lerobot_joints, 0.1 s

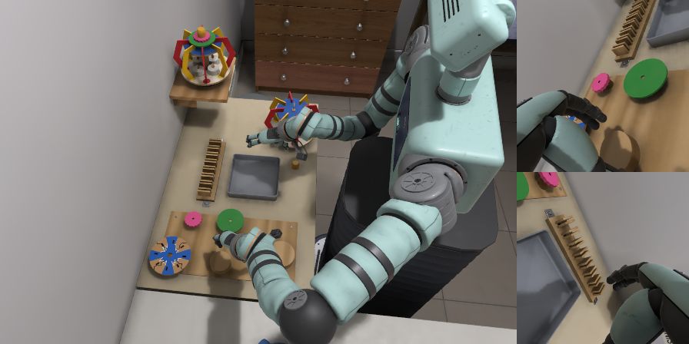R joints 18 1 -36 116 16 -124 58, 414 -74 149, 9 -35 -93, 99 17 4, 81, tips 13 -19 98, 18 96 100, 4 97 101. L joints 66 75 -100 115 33 -34 82, 428 260 90, -1 0 -100, -91 41 0, 65, tips 13 0 105, 18 -78 106, 4 -78 105. Torso joints 315. Base. Camera 243 674 1082, 15 -56 -81, -97 -25 0
{"right_j1.pos": 18.4, "right_j2.pos": 0.5, "right_j3.pos": -35.6, "right_j4.pos": 115.8, "right_j5.pos": 16.3, "right_j6.pos": -123.7, "right_j7.pos": 58.0, "right_grip.pos": 100, "right_thumb_x.pos": 12.9, "right_thumb_y.pos": -19.3, "right_thumb_z.pos": 98.2, "right_index_x.pos": 17.6, "right_index_y.pos": 96.1, "right_index_z.pos": 99.7, "right_middle_x.pos": 3.6, "right_middle_y.pos": 97.3, "right_middle_z.pos": 100.8, "left_j1.pos": 66.4, "left_j2.pos": 75.0, "left_j3.pos": -100.2, "left_j4.pos": 115.0, "left_j5.pos": 32.7, "left_j6.pos": -33.9, "left_j7.pos": 82.0, "left_grip.pos": 81, "left_thumb_x.pos": 12.8, "left_thumb_y.pos": -0.3, "left_thumb_z.pos": 104.7, "left_index_x.pos": 17.7, "left_index_y.pos": -77.9, "left_index_z.pos": 105.6, "left_middle_x.pos": 3.6, "left_middle_y.pos": -78.0, "left_middle_z.pos": 105.3, "t1.pos": 315.5, "forward.pos": 0.0, "left.pos": 0.0, "turn_left.pos": 0.0}

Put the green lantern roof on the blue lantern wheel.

{"right_j1.pos": 25.2, "right_j2.pos": 2.7, "right_j3.pos": -39.6, "right_j4.pos": 109.1, "right_j5.pos": 24.2, "right_j6.pos": -116.4, "right_j7.pos": 60.1, "right_grip.pos": 100, "right_thumb_x.pos": 13.4, "right_thumb_y.pos": -19.0, "right_thumb_z.pos": 99.2, "right_index_x.pos": 17.6, "right_index_y.pos": 96.3, "right_index_z.pos": 99.8, "right_middle_x.pos": 3.6, "right_middle_y.pos": 97.1, "right_middle_z.pos": 100.9, "left_j1.pos": 66.1, "left_j2.pos": 75.1, "left_j3.pos": -99.8, "left_j4.pos": 115.1, "left_j5.pos": 32.3, "left_j6.pos": -34.3, "left_j7.pos": 82.5, "left_grip.pos": 81, "left_thumb_x.pos": 12.9, "left_thumb_y.pos": -0.4, "left_thumb_z.pos": 105.2, "left_index_x.pos": 17.8, "left_index_y.pos": -77.8, "left_index_z.pos": 105.7, "left_middle_x.pos": 3.6, "left_middle_y.pos": -78.0, "left_middle_z.pos": 105.3, "t1.pos": 315.5, "forward.pos": 0.0, "left.pos": 0.0, "turn_left.pos": 0.0}
